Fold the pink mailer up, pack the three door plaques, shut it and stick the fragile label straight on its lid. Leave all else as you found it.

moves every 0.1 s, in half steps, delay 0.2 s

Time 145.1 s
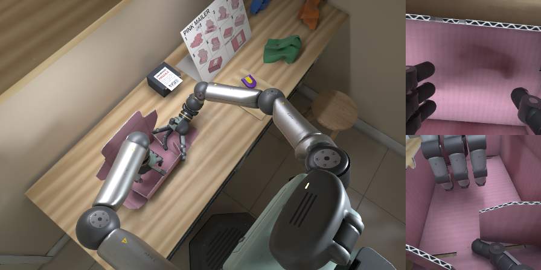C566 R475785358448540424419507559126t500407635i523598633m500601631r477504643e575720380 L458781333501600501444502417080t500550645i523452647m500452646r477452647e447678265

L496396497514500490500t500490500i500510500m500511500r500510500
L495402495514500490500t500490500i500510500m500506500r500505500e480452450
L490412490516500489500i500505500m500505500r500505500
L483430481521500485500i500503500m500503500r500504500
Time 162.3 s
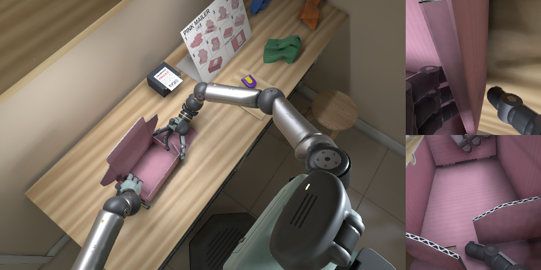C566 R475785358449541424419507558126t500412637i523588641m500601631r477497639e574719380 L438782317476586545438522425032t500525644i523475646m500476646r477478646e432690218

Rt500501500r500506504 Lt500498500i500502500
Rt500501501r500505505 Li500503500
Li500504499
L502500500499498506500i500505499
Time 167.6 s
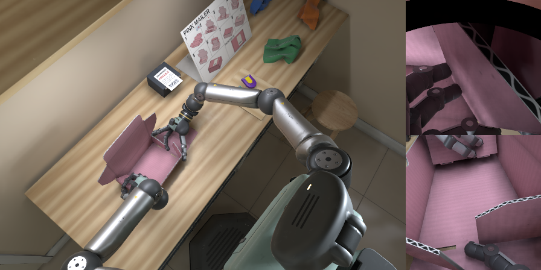C566 R475785358448540424419507559126t500404632i523589640m500601631r477496639e574719380 L440780319442572539445501416028t500526646i523469647m500480647r477519614e436694241

Lt500486496r500496508
Lt500484495r500495509
Lt500482493m500508498r500494509
Lt500480491r500493509
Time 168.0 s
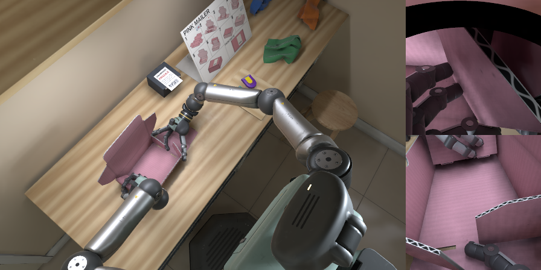C566 R475785358448540424419507559126t500404632i523589640m500601631r477496639e574720380 L440780319442572539445500417026t500525646i523471649m500482649r477519615e436694241

Lt500479490r500493510
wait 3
L497512491
L496504489e502494500
L495504491
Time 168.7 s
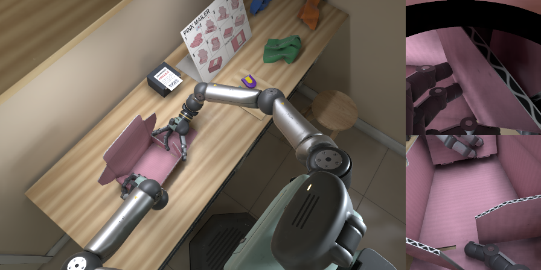C566 R475785358449541424419507559126t500404632i523589640m500601631r477496639e574720380 L440780319442572539445501417025t500524645i523470649m500481649r477519615e436694241

hold
Lt500502502r500503497
Lt500503503r500505495
Lt500494503i500506497m500507497r500506495
Lt500485501i500518496m500516495
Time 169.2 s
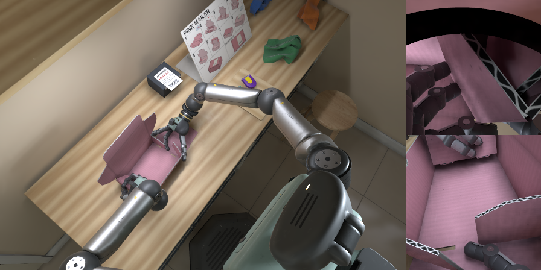C566 R475785358448540424419507559126t500404632i523589640m500601631r477496639e574720380 L440780318442572539445501417025t500522644i523468650m500480649r477517617e436692240

Lt500483500i500519495m500516495r500500501
Lt500478495r500497502
Lt500471490r500497503
Lt500468485i500517495
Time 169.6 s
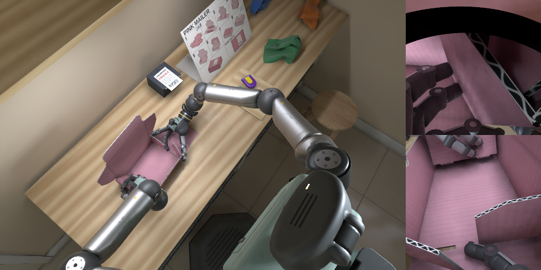C566 R474785358449540424419507559126t500404632i523589640m500601631r477496639e574720380 L440780318442572538445501416024t500523649i523471649m500481649r477522613e436693240

Lt500470485r500497502
L498504498r500497503
hold
hold
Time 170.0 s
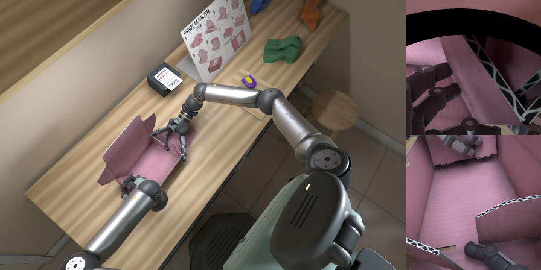C566 R474785358449540424419507559126t500404632i523589640m500601631r477496639e574720380 L439780318442572538446501416022t500520648i523470649m500480649r477519614e436693240

Lt500510499i500499497m500501500r500500502
Lt500517498i500494497m500500501r500500504
Lt500515497i500493497m500501500r500499505
Lt500515498i500496497r500498506
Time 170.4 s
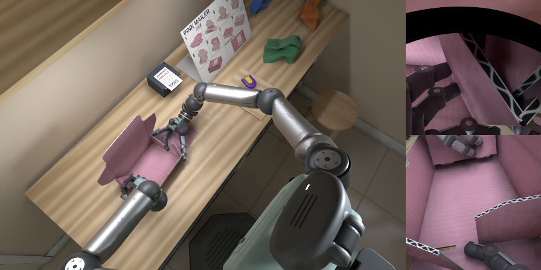C566 R474785358449540424419507559126t500404632i523589640m500601631r477496639e574720380 L439780318442572539445501416024t500521648i523469648m500479649r477519614e436692240

Lt500503500i500502500m500503499r500497506
Lt500498501i500504501m500505498r500495505
Lt500495502i500504502m500506498r500494505
hold
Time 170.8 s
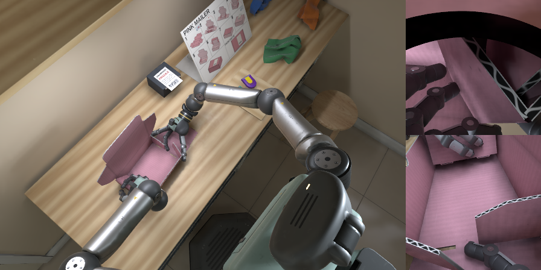C566 R474785358448540424419507559126t500404632i523589640m500601631r477496639e574720380 L440780318442572538445501416041t500537646i523465645m500478650r477520616e436692240

hold
hold
hold
L502508500
L503510505
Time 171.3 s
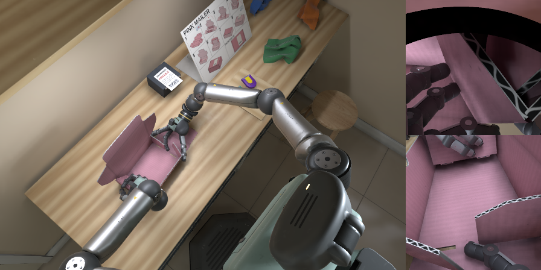C566 R474785358449540424419507559126t500404632i523589640m500601631r477496639e574720380 L440780318442572538445500416036t500532647i523468646m500478649r477518616e436692240

L504514503
L502516500
L501520496t500499500m500499501r500499502
L501522496m500497502r500498505
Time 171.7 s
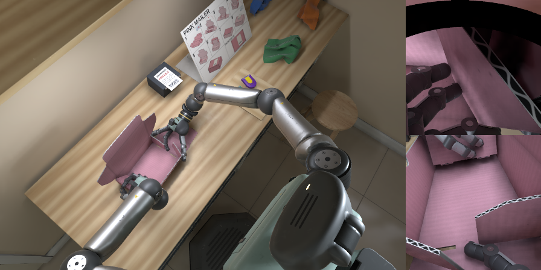C566 R474785358449540424419507559126t500404632i523589640m500601631r477496639e574720380 L440780319442572538445500416033t500532647i523468646m500481649r477519614e436693241

Lm500496503r500496508
L503518492i500501500r500493511
Lm500500501r500490513
Li500502501m500502499
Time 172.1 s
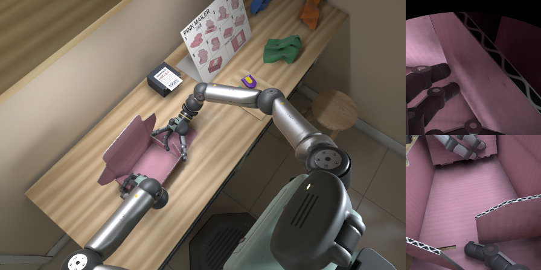C566 R475785358449540424419507559126t500404632i523589640m500601631r477496639e574720380 L440781320442572538445500417036t500531648i523468646m500477651r477522610e436693242

hold
hold
L503522492
L503526492
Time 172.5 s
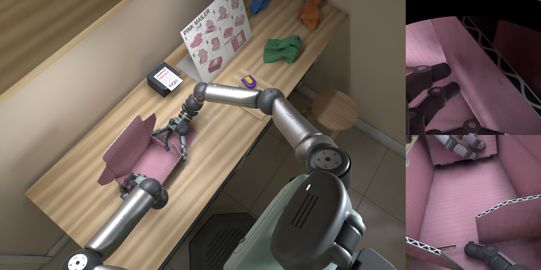C566 R475785358449540424419507559126t500404632i523589640m500601631r477496639e574720380 L440781319442572538445500417035t500531648i523468647m500478651r477521611e436693242

L503526492
hold
hold
Li500512500m500516495r500495509
Lm500519494r500493510
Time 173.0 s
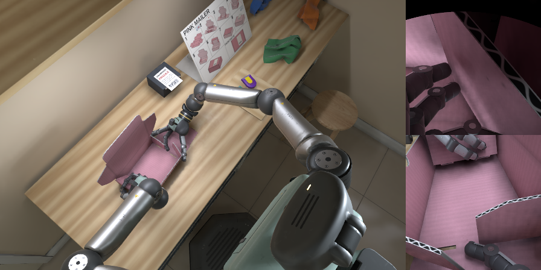C566 R475785358448540424419507559126t500404632i523589640m500601631r477496640e574720380 L440781320442572538445500417035t500531648i523469648m500478650r477521609e436694242

Lm500518493r500491512
Lm500518493
Lt500499499m500518492r500490512
Lr500490513
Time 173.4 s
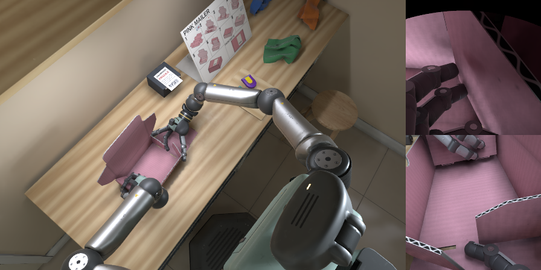C566 R475785358449540424419507559126t500404632i523589640m500601631r477496640e574720380 L440782320442572538445500417026t500531648i523477648m500487648r477522607e436694242

Lt500498499m500518492
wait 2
L499512484
L496504479
L495504481
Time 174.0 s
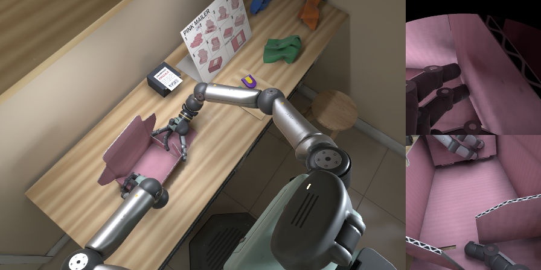C566 R475785358449540424419507559126t500404632i523589640m500601631r477496640e574720380 L440782320442572539445500417025t500532647i523478648m500489647r477521607e436694242

Lt500500501i500504499m500506498r500500505
Li500505499m500508497r500503503
Li500506499m500511496r500504502
Lt500486498i500499499m500504498r500502504
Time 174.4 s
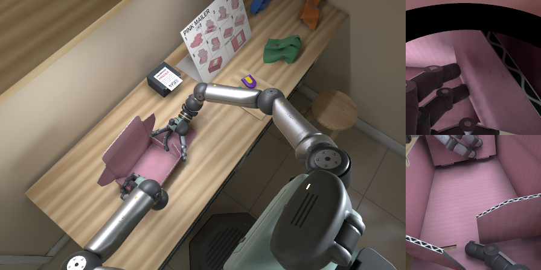C566 R474785358449540424419507559126t500404632i523589640m500601631r477497640e574720380 L440781319442572539445501417024t500530647i523478648m500489647r477517612e436693241

Lt500478496i500515497m500509497r500500505
Lt500472492i500517495m500511496r500496507
Lt500470489m500514494r500494508
Lt500468486i500514495m500516493r500492509
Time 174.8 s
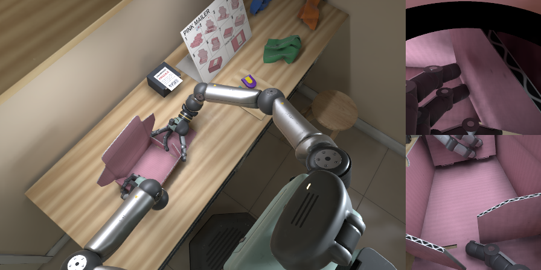C566 R474785358448540424419507559126t500404632i523588640m500601631r477497641e574720380 L440781318442572538445500416021t500528648i523479648m500489648r477520613e436693241

Lt500468486r500492510
Lt500468485m500517492
Lt500468485r500495509
hold
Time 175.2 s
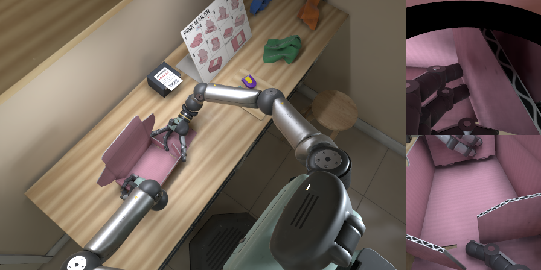C566 R474785358448540424419507559126t500404632i523588640m500601631r477497640e574720380 L439781318442572538445500416017t500524647i523481648m500489648r477516613e436693241

hold
Lt500509499i500488500m500490500r500503503
Lt500513499m500492499r500504502
Lt500516498i500488499m500492498r500505501
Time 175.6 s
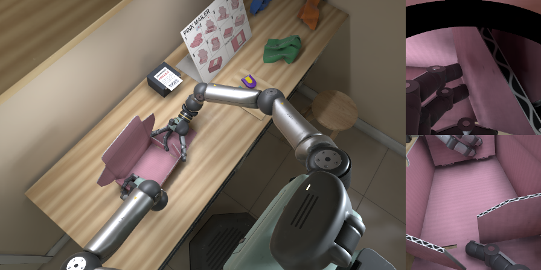C566 R474785358448540424419507559126t500404632i523588640m500601631r477497640e574720380 L439781318442572538445500416017t500524647i523481648m500489648r477516613e436693240

Lt500511499i500487499m500491498r500504502
Lt500499500m500488500r500501504
Lt500493501i500496501m500492502r500498507
hold
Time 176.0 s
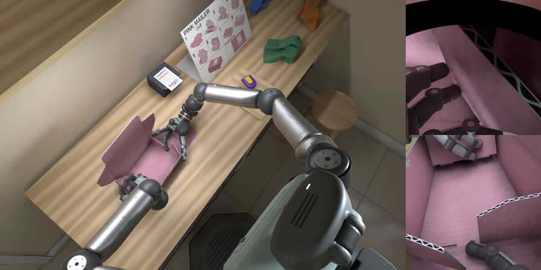C566 R474785358448540424419507559126t500404632i523588640m500601631r477497640e574720380 L440781319442572538445500416042t500538645i523464647m500478645r477520612e436693241

hold
hold
hold
hold
L498514498
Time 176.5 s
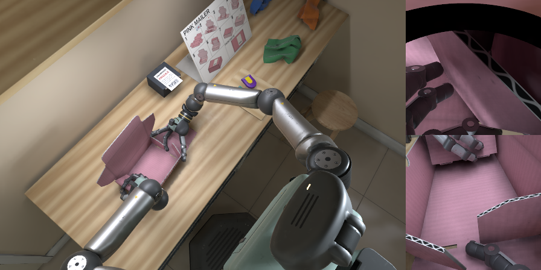C566 R474785358448540424419507559126t500404632i523588640m500601631r477497640e574720380 L440781318442572538445500416041t500530646i523461648m500471647r477520613e436693241

L502516500
L502518500
L501522496t500496500i500503500m500508500r500494504
L501524494t500493500i500504501r500491506
L501526494t500490499i500506500
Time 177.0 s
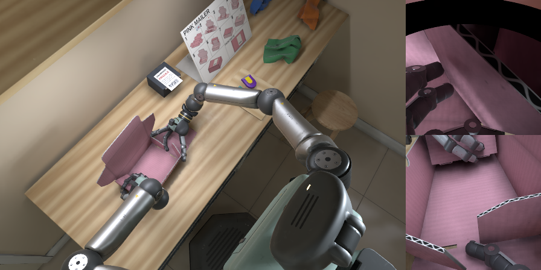C566 R474785358448540424419507559126t500404632i523588640m500601631r477497640e574720380 L440781319442572538445500416042t500531647i523461648m500471647r477522611e436694242

Lt500489499i500505500m500507500r500490512
Lt500488498i500503500m500507500r500491512
Li500504501m500508500r500491512
hold
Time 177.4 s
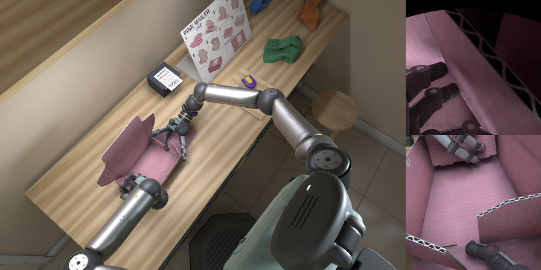C566 R474785358448540424419507559126t500404632i523588640m500601631r477497640e574720380 L439782319441572538445499416033t500529647i523465649m500478648r477519607e436695242

hold
hold
L507524495
L507528495
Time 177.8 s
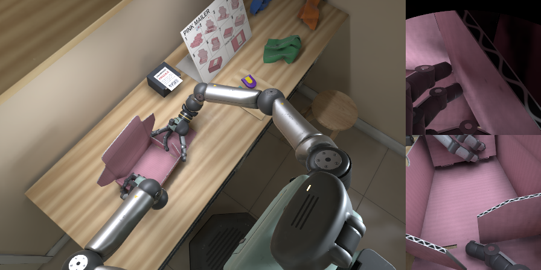C566 R474785358448540424419507559126t500404632i523588640m500601631r477497640e574720380 L439782319441572538445499416028t500527647i523469650m500481649r477517607e436694242

hold
hold
hold
Lt500502499i500517497m500514496r500502504
Lt500503499m500515496r500503503
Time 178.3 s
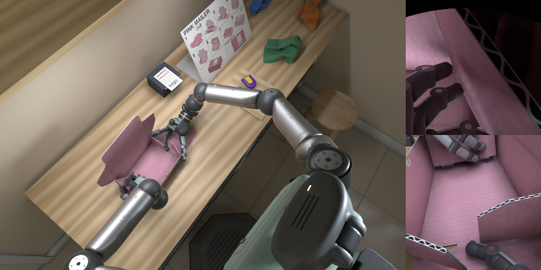C566 R474785358448540424419507559126t500404632i523588640m500601631r477497641e574720380 L439782319441572538445499416027t500527647i523469650m500482649r477517606e436695242

Lt500503499i500517496r500503503
L506524491t500498498i500518494m500509497
Lt500493499i500518493r500497509
Lt500488499i500517493m500506498r500493513
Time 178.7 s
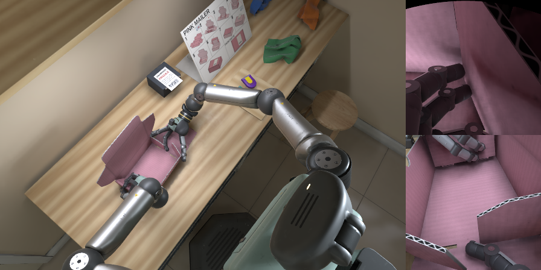C566 R474785358448540424419507559126t500404632i523588640m500601631r477497640e574720380 L440783320442572537445499417024t500533647i523484647m500492647r477521602e437695242

Lt500483499i500516493r500492513
hold
Lt500496500i500505499r500498508
Lt500495499i500508499r500497509
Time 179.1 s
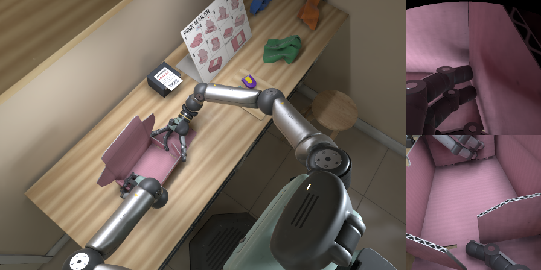C566 R474785358448540424419507559126t500404632i523588640m500601631r477497640e574720380 L439783320442572537445499416017t500531647i523492645m500496645r477519602e437695242

Lt500493498i500512498r500496509
Lt500490497i500513496r500495510
Lt500488496i500515494r500494511
Lt500486495i500515492r500493511
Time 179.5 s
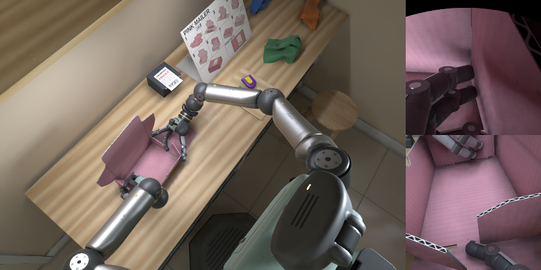C566 R474785358448540424419507559126t500404632i523588640m500601631r477497640e574720380 L440783320442572537445499416016t500531647i523493646m500497645r477518603e437695242

hold
L504514487
L503504484
L501502484
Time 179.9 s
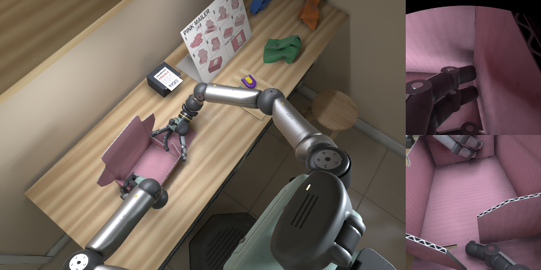C566 R474785358448540424419507559126t500404632i523588640m500601631r477497640e574720380 L439783320442572538445500416014t500530646i523495646m500498645r477517602e437695242

hold
hold
Lt500501502i500504496r500505501
Lt500495501i500505496m500498501r500502504
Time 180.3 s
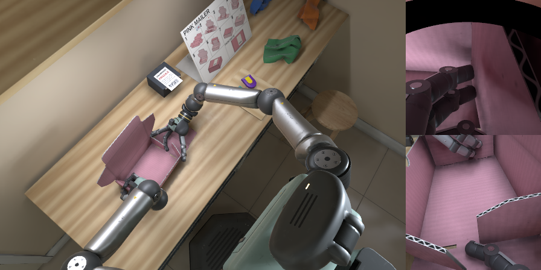C566 R474785358448540424419507559126t500404632i523588641m500601631r477497640e574720380 L439783319442572538445500416013t500527645i523493646m500496646r477514605e436695240

Lt500482500i500507495m500496502r500501505
Lt500480499i500512493m500495503r500497508
Lt500481498i500516492m500497502r500495509
Li500517491m500501500r500495509
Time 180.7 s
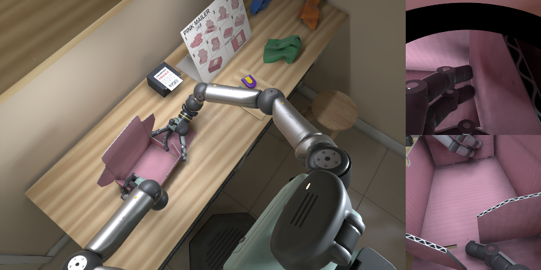C566 R474785358448540424419507559126t500404632i523588641m500601631r477497641e574720380 L440782318442572538445500416015t500526648i523491645m500493647r477514607e436695241

hold
Li500517491m500503498r500498507
hold
hold
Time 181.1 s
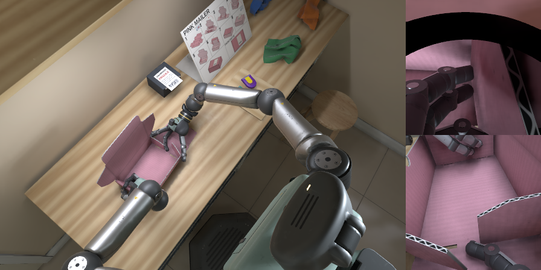C566 R474785358448540424419507559126t500404632i523588641m500601631r477497641e574720380 L439782318441572538446500416013t500523649i523493645m500493648r477512609e436695241

hold
L500506498
L500500498
hold
L500500498i500505498r500502502
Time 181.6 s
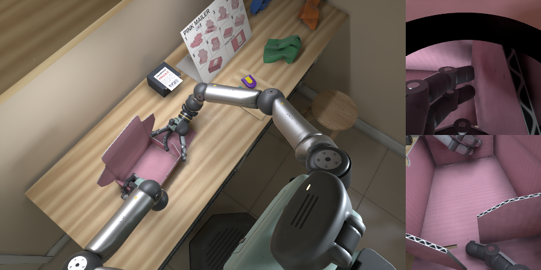C566 R474785358448540424419507559126t500404632i523588641m500601631r477497640e574720380 L439782318442572537446500416011t500524649i523493645m500494647r477512609e436695241

Li500508496r500503503e498492498
Li500512494r500504502
Li500516492r500505502
Lt500484494i500517491m500502498r500504502
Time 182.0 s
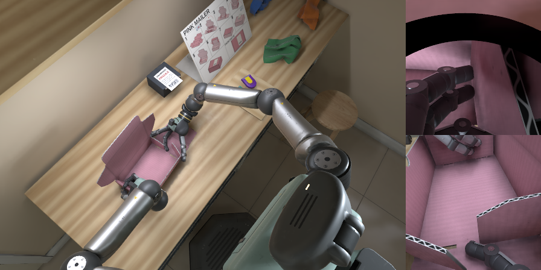C566 R474785358448540424419507559126t500404632i523588641m500601631r477497640e574720380 L439782318442572538446500416012t500523649i523493645m500494647r477512610e436694241

Lt500476490r500503502
Lt500471488i500517491m500501498r500501502
Lt500467485r500499502
Li500516491r500498503
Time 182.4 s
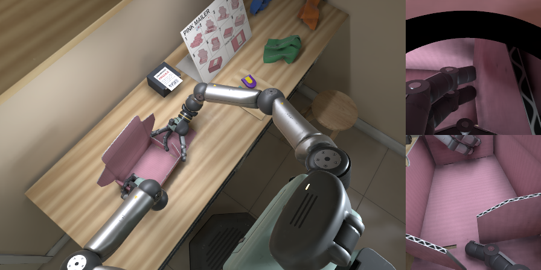C566 R474785358448540424419507559126t500404632i523588641m500601631r477497640e574720380 L439782318442572537446500416010t500523649i523495644m500496645r477514609e436694241

Lt500467485i500516491r500497504
hold
hold
hold
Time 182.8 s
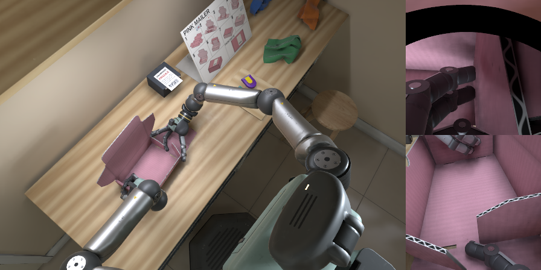C566 R474785358448540424419507559126t500404632i523588641m500601631r477497640e574720380 L439782317442572537446500416007t500520648i523495644m500495645r477511608e436694241

hold
L502504498
L501508496
L503512496
L502516498
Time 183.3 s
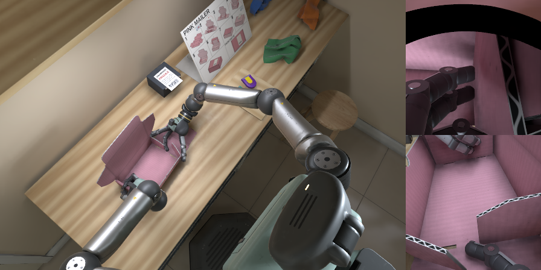C566 R474785358448540424419507559126t500404632i523588641m500601631r477497640e574720380 L439782317442572537446500416007t500520648i523494644m500495645r477510608e436693240

L502520498
L503522496t500490496i500506497r500503502
L503524496t500484493i500509495m500503499r500505502
Lt500477489i500513493m500504499r500507501
